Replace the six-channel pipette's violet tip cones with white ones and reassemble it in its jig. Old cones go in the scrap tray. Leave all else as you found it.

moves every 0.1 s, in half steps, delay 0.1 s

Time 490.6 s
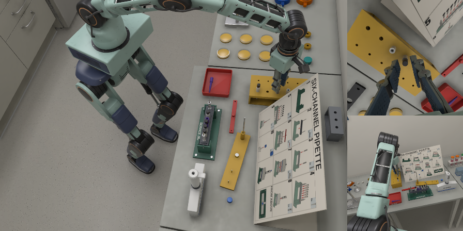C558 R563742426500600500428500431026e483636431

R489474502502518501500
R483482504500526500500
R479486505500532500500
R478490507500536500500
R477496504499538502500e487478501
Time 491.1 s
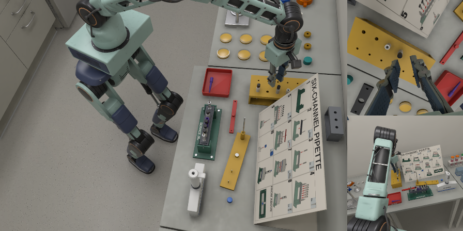C558 R559736427501600500414501449026e480629433

R476500506501536503500e489482502
R475500503502536501500e487478506
R474502505500538500500e488478508
R476504506500538500500
R476506506500536500500
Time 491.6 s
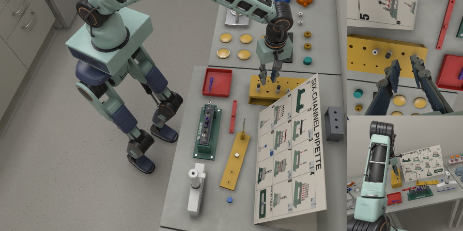C558 R552736428500600500402500482026e476623434

R477506504500536500500
R477506504500536500500
R479506505501532503500
R484506502501524503500
R489504502500516500500
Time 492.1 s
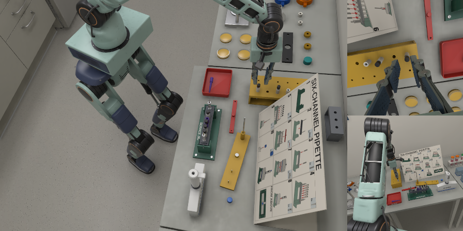C558 R546738429500600500401500514026e474618437

hold
R499500502500502500500
hold
hold
R500514500
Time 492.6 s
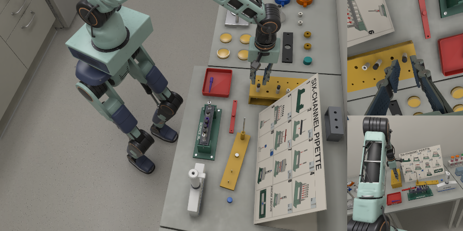C558 R545738430500600500402500520026e474617438

R502530501
R502544501
R500548500
R500540500
R500530500
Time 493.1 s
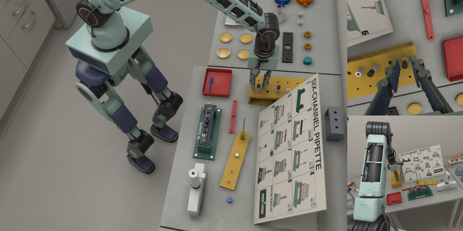C558 R545748430500600500402500520026e477622437

R500516500
hold
hold
R500500500500500500483
R500500500
hold
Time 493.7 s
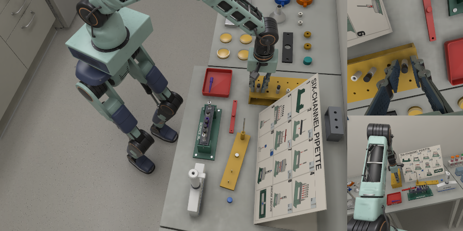C558 R545751430500600500402500520025e479624437

hold
hold
hold
R500500500500500500496
hold
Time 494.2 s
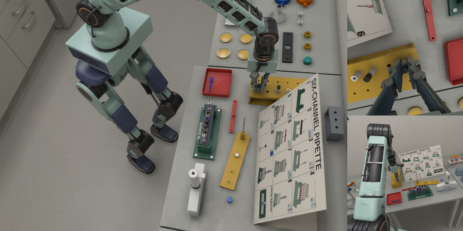C558 R545751430500600500402500520012e479624437

hold
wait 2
R500482500
R500464500
R500448500
R498440499e477472500
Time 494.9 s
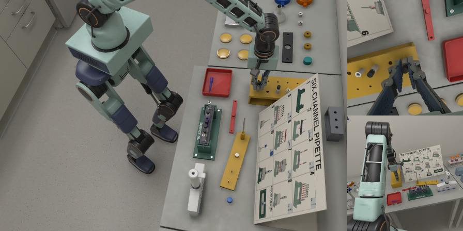C558 R545746430500600500402500520012e477622437

R493434497
R484432492
R463430484
R442432473
R428440466
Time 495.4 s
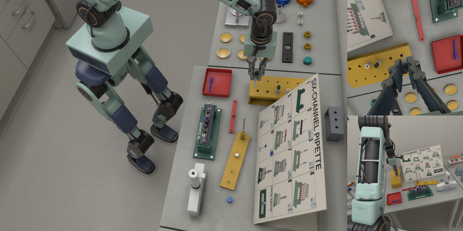C558 R540727427500600500402500520012e468611438

R422450463
R416460461
R415466459
R413474458
R411484457
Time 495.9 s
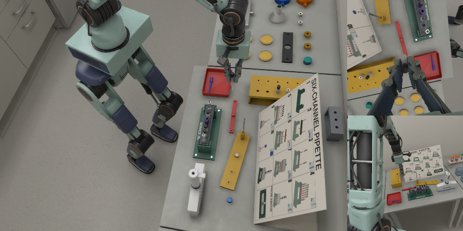C558 R517715416501600500402501520012e449597439

R414504461499500502500e452480497
R426526465
R450548474
R473562487
R489556496
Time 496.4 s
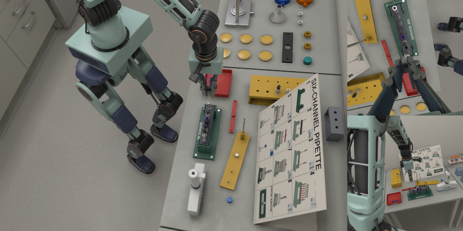C558 R499721407500600501402500520012e438593438

R498538499
R500520500
hold
hold
R500498500
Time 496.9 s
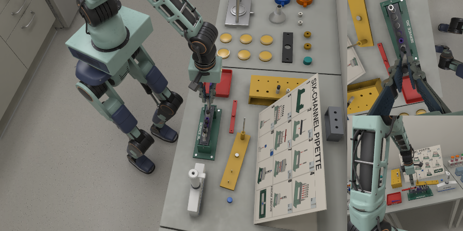C558 R498729407500600500402500520012e442596434

R500502500
R502516501
R502530501
R500544500
R500550500
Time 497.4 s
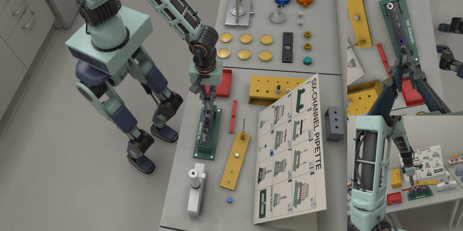C558 R498733407500600500402500520012e444598433

R500554500
R500552500
R500542500
R500532500
R500518500
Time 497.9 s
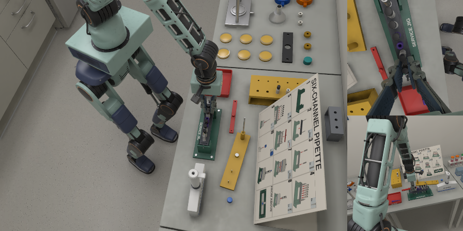C558 R498746407500600500402500520012e451604428

hold
hold
R500498500500500500514
hold
R500500500
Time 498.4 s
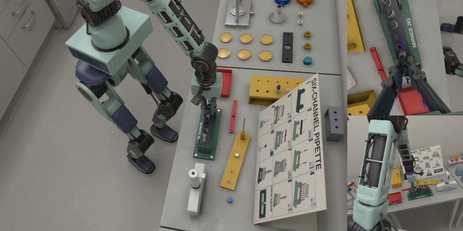C558 R498748407500600500402500520015e452605427

hold
hold
hold
hold
R500482500
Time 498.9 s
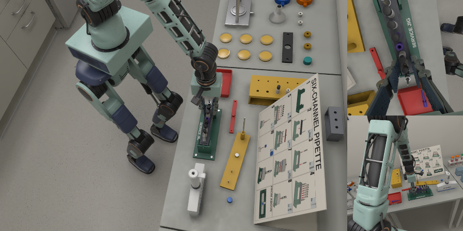C558 R498748407500600500402500520026e452605427

R500464500
R500450500
R498448495e467476513
R494460476e470488499
R492478458
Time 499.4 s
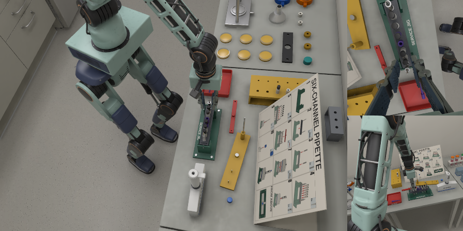C558 R498737406500600500402500520026e447600431

R493496457
R494506466
R495506481
hold
hold
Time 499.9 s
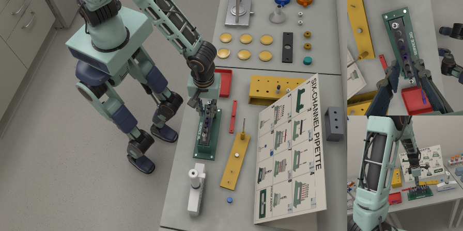C558 R496736398500600501402500520026e444601427

hold
R500514500
R500528500
R500540500
R500544500
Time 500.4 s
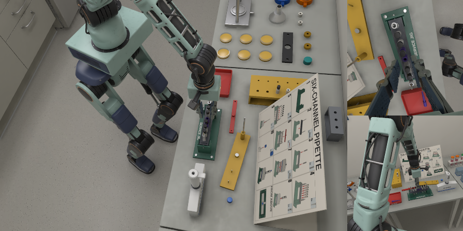C558 R496740398500600500402500520026e445603426

R500538500
R500528500
R500514500
hold
R500500500
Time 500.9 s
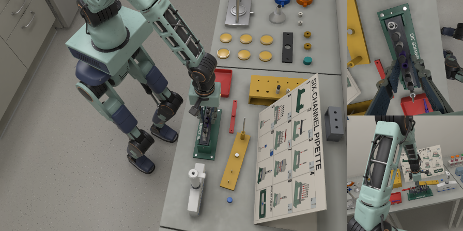C558 R496748398500600500402500520026e450607423

R500500500500500500483
hold
hold
hold
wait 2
R500500500500500500496
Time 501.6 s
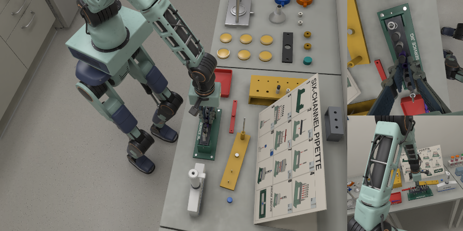C558 R496748398500600500402500520012e450607423

hold
hold
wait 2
R500482500
R500464500
R500448500
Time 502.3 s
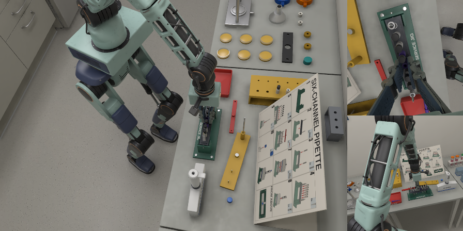C558 R496746398500600500402500520012e449606423

R500440500
R500434500
R499428502500500500500e467470526
R500426504e468470528
R504430512497500501500e475472537
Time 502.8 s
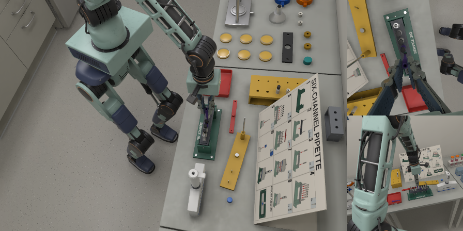C558 R496729398500600500402500520012e441598430

R513444537490500503500e489472551
R525460563483500504500
R531484581476500506500
R532508589476500506500
R532528589476500506500
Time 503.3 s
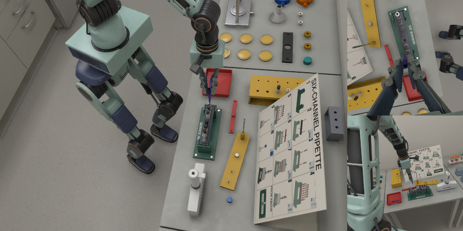C558 R501716410498599488402500520012e439591445

R532540585477500504500
R531552581477500504500
R528556577479500505500
R526562577481500504500
R526562572482500502500e578548543
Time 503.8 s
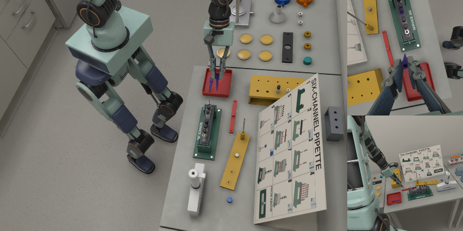C558 R509728433493594466402499520012e456596457

R524560567482500502500e573552543
R522554560484500502500
R517540545489500502500
R510526530493500502500
R505512515
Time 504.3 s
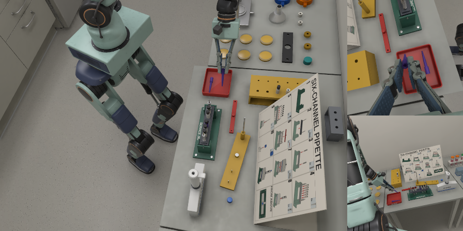C558 R515743450490587452402500520012e474609469

R502504505
hold
hold
R500510500
R502522501500502500500
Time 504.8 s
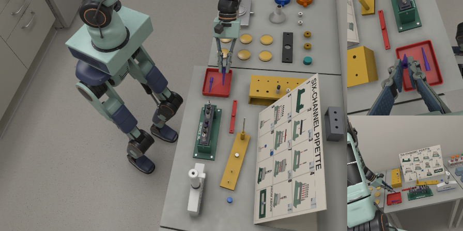C558 R516744452490587451402500520012e476611471

R502532501
R502534501
R500528500
R500522500
R500512500
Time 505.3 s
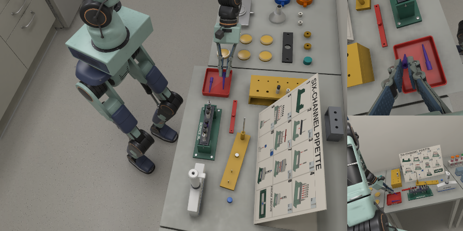C558 R516752452489587451402500521012e480616472

hold
hold
R500500500500500500518
R500500500
hold
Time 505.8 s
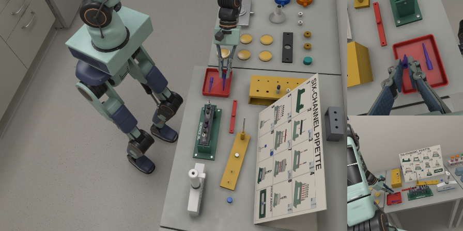C558 R516753452490587451402500520016e481617472

hold
hold
hold
hold
R494490487503500499496
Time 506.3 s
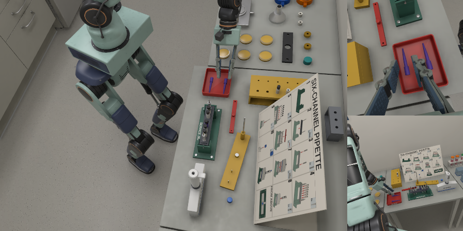C558 R516753452490587451402500520030e481617472

R489480472507500498500
R484466453512500496500
R479456438517500496500
R474448428519500496500
R472448423519500496500
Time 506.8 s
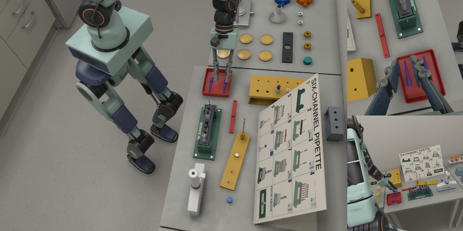C558 R512745441492591460402500520026e473608464

R471450420519500496500e426458431
R471452418520500497500
R470458416520500497500
R469468413521500495500
R469482409523500496500
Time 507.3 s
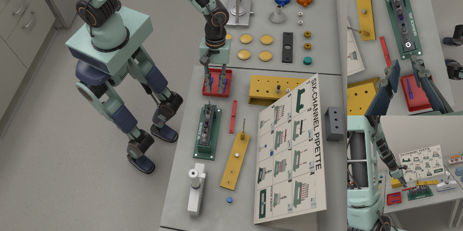C558 R504732419496597478402500520026e453597446

R469494409523500496500
R468508415520500497500
R472516427517498496500e468526428
R480516445512498496500
R487512463509500499500
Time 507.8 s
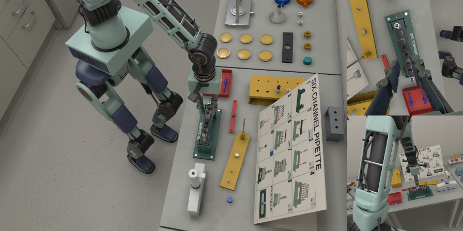C558 R496733396500600497402500520026e441600427

R496506483504500500500
R500502496
hold
hold
R500516500
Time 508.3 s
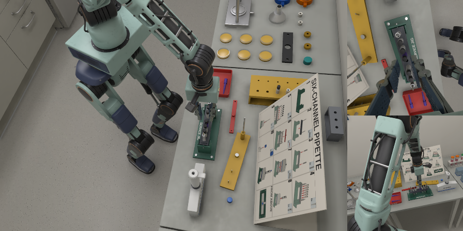C558 R495734393500600500402500520026e439602422

R500532500
R500536500
R500530500
R500518500
hold
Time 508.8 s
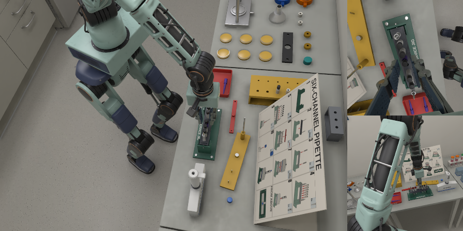C558 R495741393500600500402500520026e442606419

R500500500
R500500500498500499482
hold
hold
hold
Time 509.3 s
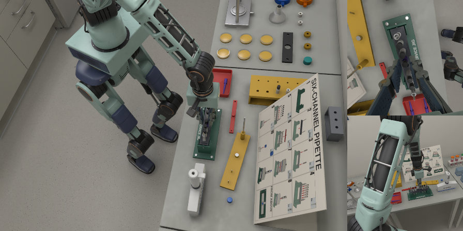C558 R495742393500600500402500520014e443606419

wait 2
R500500500500500500497
R500500500500500500497
R500500500500500500497
R500500500500500500497
R500500500500500500497
R500500500500500500497
R500500500500500500497
R500500500500500500497
R500500500500500500497
R500500500500500500497
R500496500500500500497
R500480500500500500497
R500460500500500500497
R504440501500500500497
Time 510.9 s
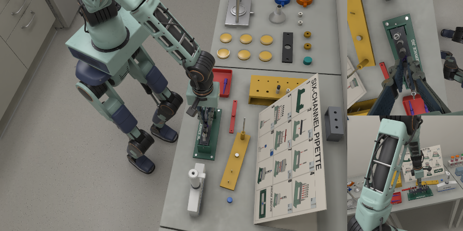C558 R495740393500600500402500520011e442605420

R511432504502502501504
R535436514502512501500
R563446526500524500500
R585466535499530502500e539508515
R596484539500534500500
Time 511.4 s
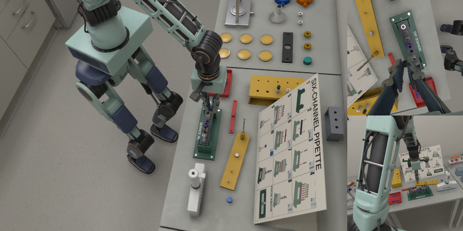C558 R502724396500600500404500529011e441599428

R601500539500536500500
R602508541501536498500
R602516541499536497500
R601522539499536497500
R598524540500536500500
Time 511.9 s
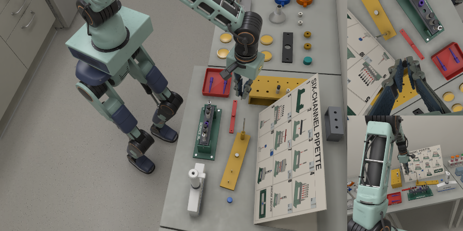C558 R530723407500600500419500559011e458608430

R600524541501536498500
R601524539499534497500e569562520
R599524538499534497500e567568521
R593524538499534497500e565570527
R585522535499530497500e558570529
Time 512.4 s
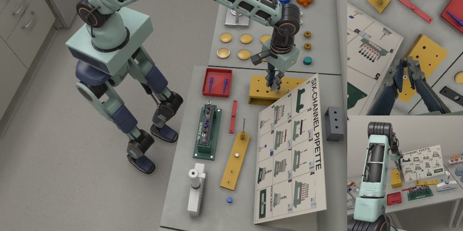C558 R557730418499600500443500582011e479625436

R565514525501522498500
R543510517501516498500
R521504508
hold
hold
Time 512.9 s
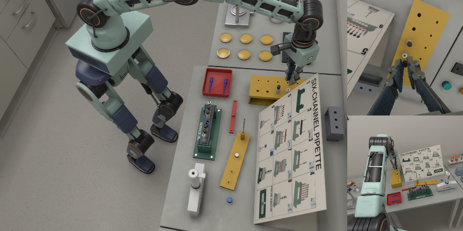C558 R572734424500600500460500592011e489639442

R499500497500500500500
R501504498
R501514498
R501526498
R501536498
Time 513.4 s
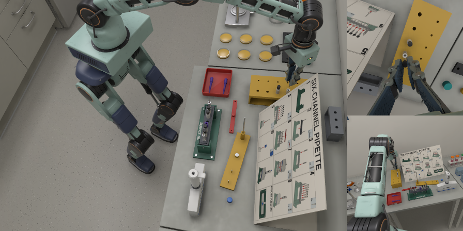C558 R572735424500600500460500592011e489640442

R500540500
R500536500
R500526500
R500514500
hold
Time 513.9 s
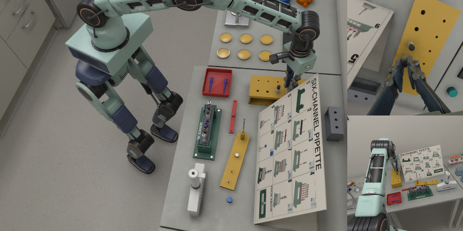C558 R572744424500600500460500592011e491644441

R500500500
hold
R500500500500500500515
hold
hold
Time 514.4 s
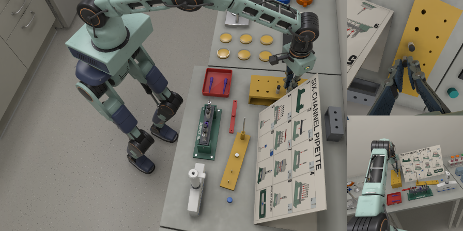C558 R572745424500600500460500592012e491644441

hold
hold
hold
R500484500
R500470500
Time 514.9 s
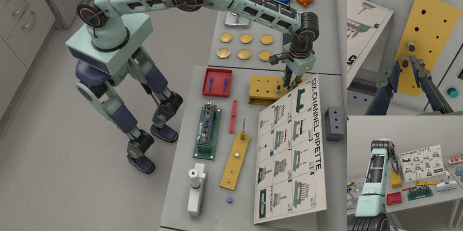C558 R572744424500600500460500592026e491644441

R499472502500494500500
R497486501500486500500
R497492501500478500500
R496494500500470500500
R494494500500464500500
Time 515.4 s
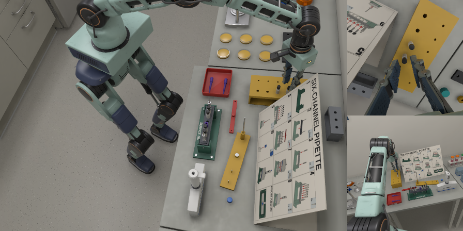C558 R571739424500600500448500586026e490641441

R494496500500464500500
R495496502500464500500
R495498502500462500500
R494498500500462500500
R494498500500464500500
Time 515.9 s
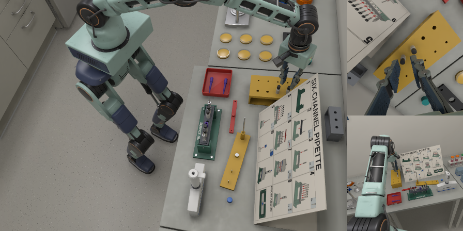C558 R570738424500600500422500562026e488639440

R493498502499464502500e494500487
R495498502499462502500
R495500502500464500500
R493500502500464500500
R493500502500462500500
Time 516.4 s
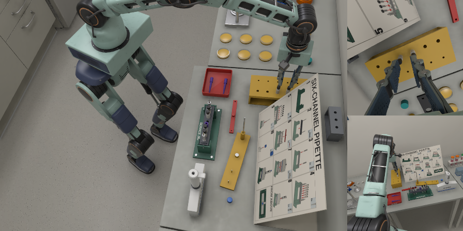C558 R568738425500600500405500532026e487638437

R496500500500462500500
R496500500500464500500
R493500502500464500500
R493500502500464500500
R495500502500462500500
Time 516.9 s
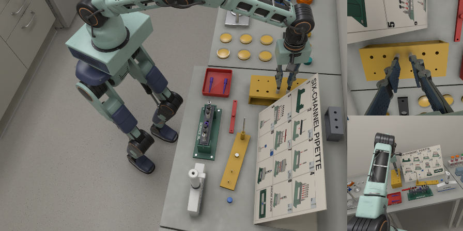C558 R566738425500600499400500497026e485636435

R495500502500462500500
R494500500500464500500
R494500500502464501500
R495502502502462501500
R495502502500462500500
